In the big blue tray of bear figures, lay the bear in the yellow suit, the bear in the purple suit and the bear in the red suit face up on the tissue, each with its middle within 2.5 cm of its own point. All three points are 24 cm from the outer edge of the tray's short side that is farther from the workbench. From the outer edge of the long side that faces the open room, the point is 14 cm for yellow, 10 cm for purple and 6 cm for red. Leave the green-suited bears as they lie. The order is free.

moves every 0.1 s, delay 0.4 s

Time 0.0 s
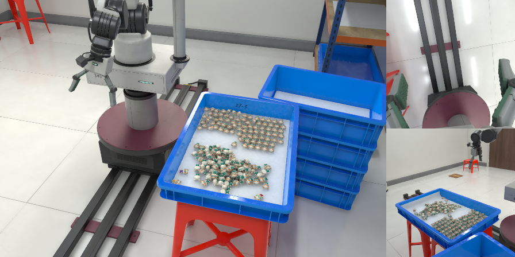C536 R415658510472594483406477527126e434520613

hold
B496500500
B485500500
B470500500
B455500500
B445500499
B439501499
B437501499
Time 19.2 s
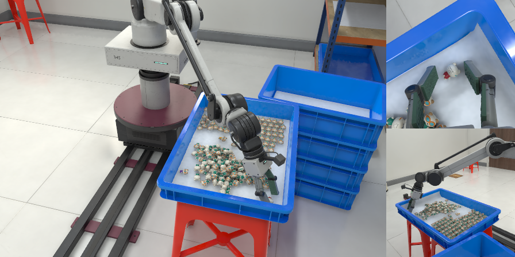C536 R559711448537588472439500421044e491612575

R500500500
hold
hold
hold
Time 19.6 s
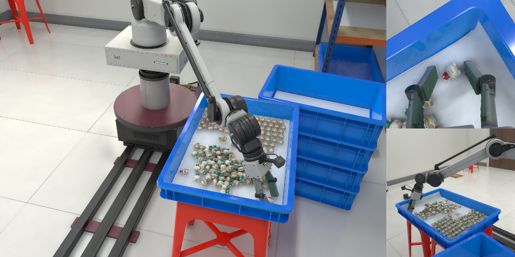C536 R559713448537588471439500421044e491613575

hold
R500495500
R500486500
R500478500
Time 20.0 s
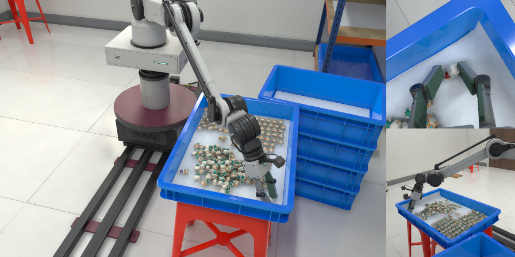C536 R559713448537588471439500421026e491613575

R500475500
R500479500
R500486500
hold
hold
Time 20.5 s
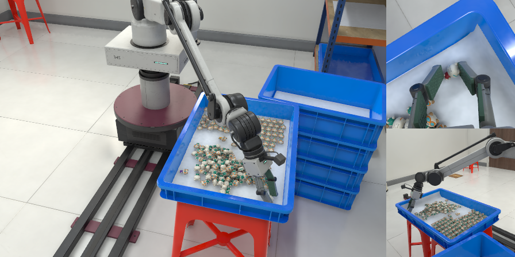C536 R559710448537588471439500421026e491611575

hold
hold
R500505500
R500511500
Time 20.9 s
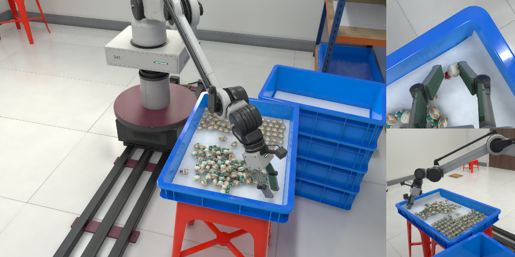C536 R559704448537588471439500421026e490607576

R500516500
R500518500
R500517500
R500515500
R500510500
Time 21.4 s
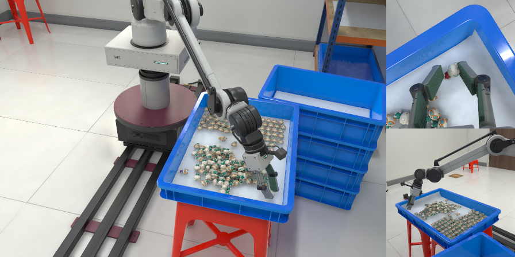C536 R559706448537588471439500421026e491608575

R500507500
hold
hold
hold
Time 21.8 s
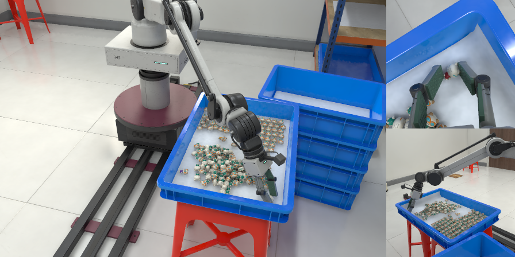C536 R559711448537588471439500421026e491611575

R500500500500500500496
hold
hold
hold
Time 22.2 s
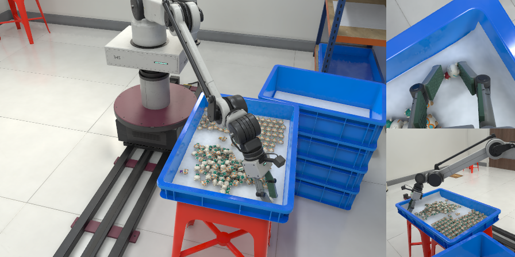C536 R559712448537588471439500421026e491613575

R500500500500500500494
hold
R500501500
hold
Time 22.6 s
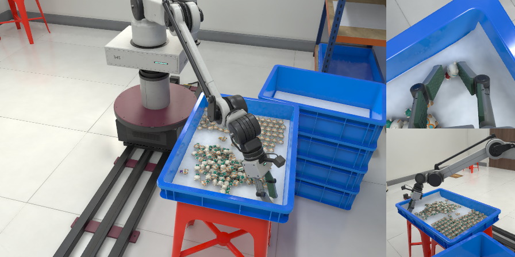C536 R559712448537588471439500421024e491613575

R500501500500500500490
hold
hold
hold
R500491500
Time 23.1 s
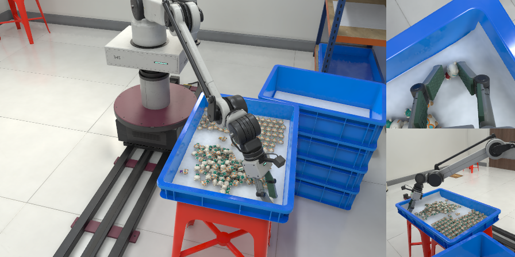C536 R559712448537588471439500421023e491613575

R500482500
R500475500
R500475500
R500482500
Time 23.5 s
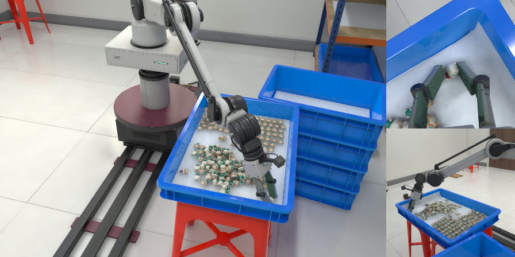C536 R559712448537588471439500421023e491613575

hold
hold
hold
hold
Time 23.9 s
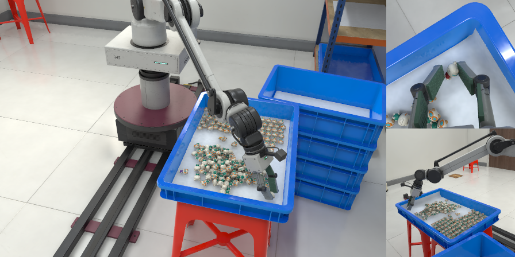C536 R559705448537588471439500421023e491609575

hold
R495493508500499504500
R488486518500498508500
R479480533501497514500
R471479544502496519500
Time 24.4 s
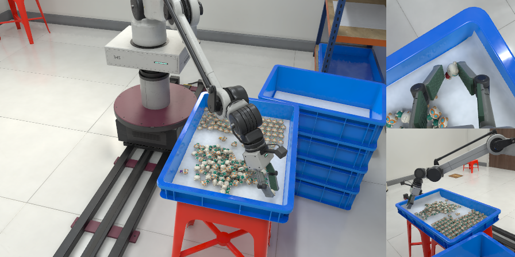C536 R559704448537588471439500421023e490607576

R466484552503495522500
R463489556503494524500
R462495557504494525500
R463498556504494525500
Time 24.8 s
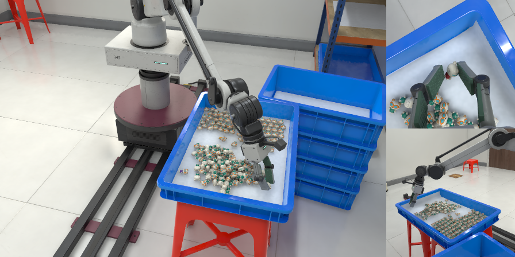C536 R555700454530591472440495420023e491599578

R464499555505494526500
R464499554505494526500
R464499554506494526500
R465499553506494525500
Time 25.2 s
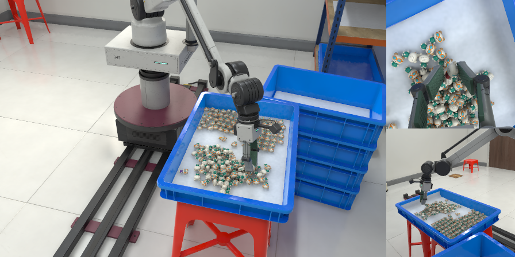C536 R545696471508597476448484416023e491582586

R465499552507494525500
R466499552507494525500
R465499552507494525500
R465499552507495525500
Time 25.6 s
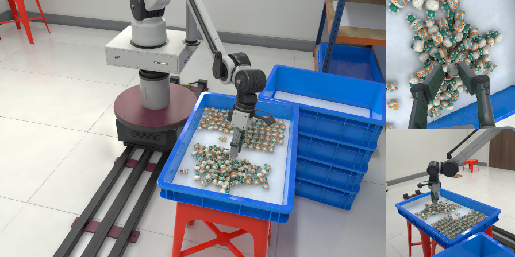C536 R534696489484597481460476412023e493572592

R465499552508495525500
R466502552508496525500
R468511549508496525500
R471521544508497525500
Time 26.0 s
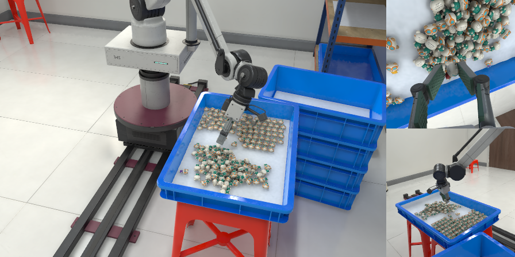C536 R523696505460591486473474408023e496568597

R479532533507498521500
R487538521505499516500
R494536510503500510500
R498530504
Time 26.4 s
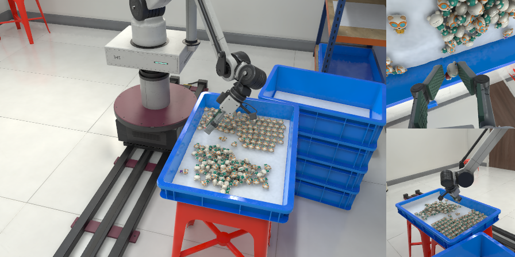C536 R513697521439578490484476404023e500567601

R499519502
R500511502
R500504504
R501502507500500500516
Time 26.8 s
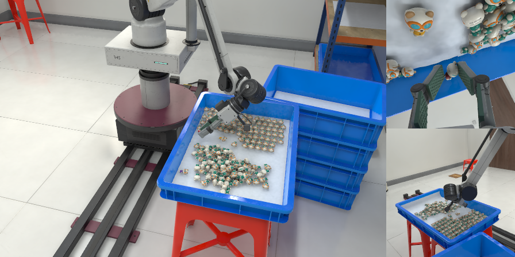C536 R508708528426567493490479403023e506578597

R501500509
R501499510
R501499508
R500500505
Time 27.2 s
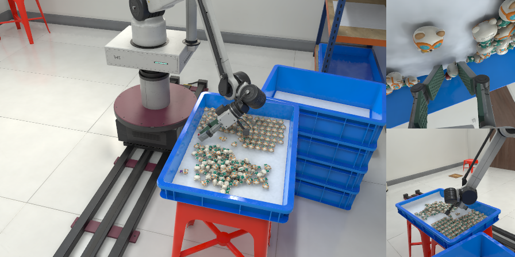C536 R508712529426567494489479403023e508582596

hold
hold
hold
hold
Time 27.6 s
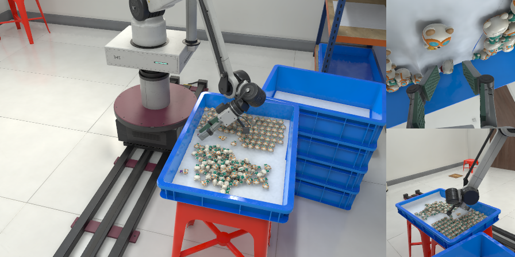C536 R509711532426567494490479403039e509581597

hold
hold
R500497499
R500494499500500499500
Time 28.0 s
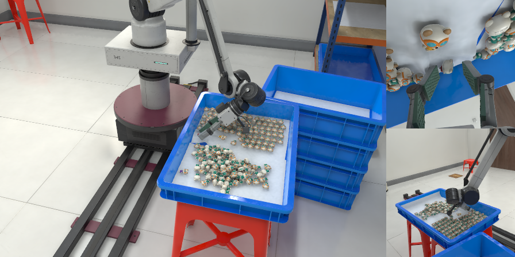C536 R509711532426567494490479403039e509581597

R500492499500501495500
R499492500500503490500
R499494500499505485500
R499496500499507481500
R500498500499508479500
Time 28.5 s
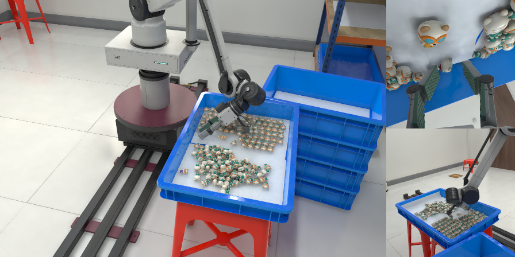C536 R509710532426567494489479403039e509580597

R500499500499508478500
R499500500499508478500
R499501500499508477500
R499502500499509477500
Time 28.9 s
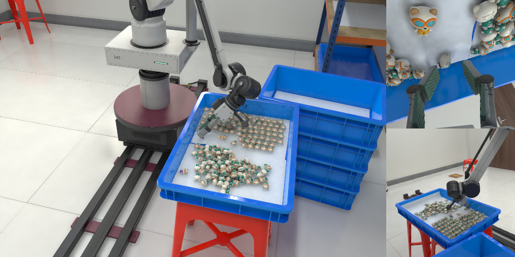C536 R509709532437578497481480404039e504573598

R499503500498509477500
R499503500498508477500
R499504500499508478500
R499504500499507479500
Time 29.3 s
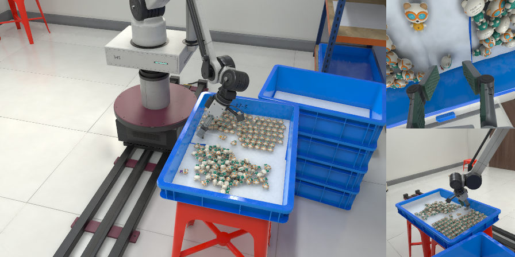C536 R508709532460592500467486407039e493564599

R499505500499507481500
R499504500499506484500
R500503500499505487500
R500502500
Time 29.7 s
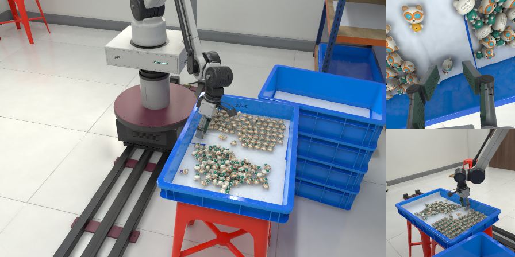C536 R508710532480598501457492410039e487560600

hold
hold
hold
R501500502500500500493
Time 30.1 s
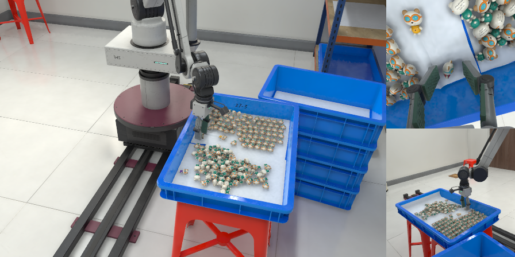C536 R508711532497600500451499413039e482558599

R502500505
R503500507
R504500507
R504499507
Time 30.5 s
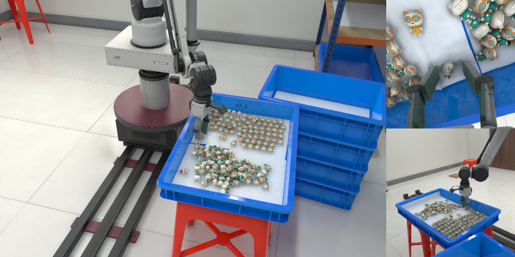C536 R508711532500600500450500413039e481557599

R504498506
R503497506
R503497506
R503497506
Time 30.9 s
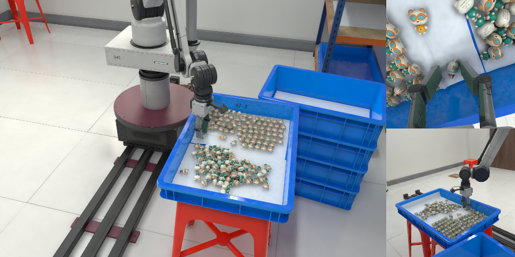C536 R509711534500600500450500413032e481557599

R503497505
R502495504
R502493503
R501494502
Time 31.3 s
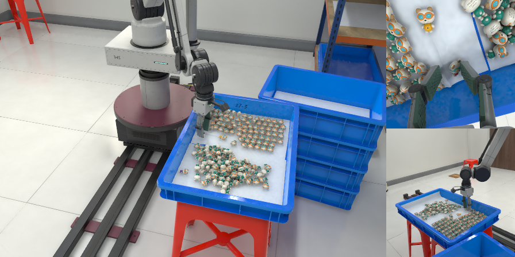C536 R510711536500600500450499413032e482556601

hold
R500498500
hold
hold
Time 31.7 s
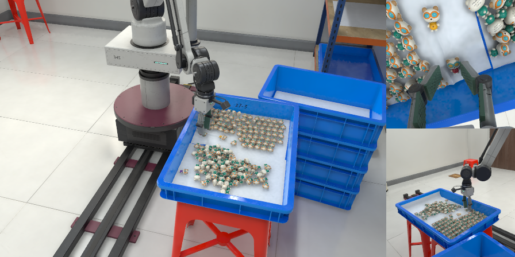C536 R511709537500600500450500413032e482554602

hold
hold
R499489499
R498479494500499499500
R493473480499498497500
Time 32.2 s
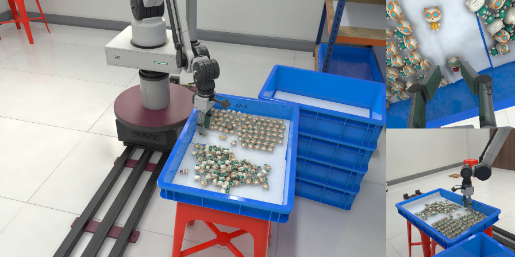C536 R511708537500600500450500413032e482554603

R488475462498496494503
R484484448496495492503
R481493439495493491500
R480500435495493490500
R479503434494492489500
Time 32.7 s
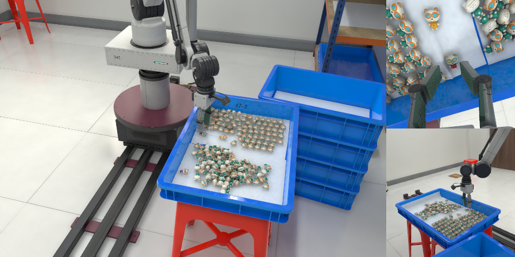C536 R510703535500600500451500413032e480551605

R479504434495492488500
R479504434495492488500
R479504435495493489500
R480504439495494490500
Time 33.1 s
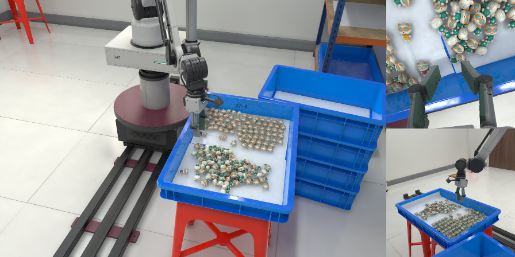C536 R504700515511599495457501410035e471555598

R483503449496495492500
R487503460497496494500
R492501475498498496500
hold
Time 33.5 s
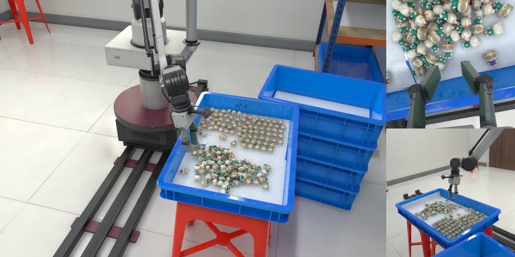C536 R498701497522597493465501407035e466561591

hold
hold
hold
R501509499500500499500
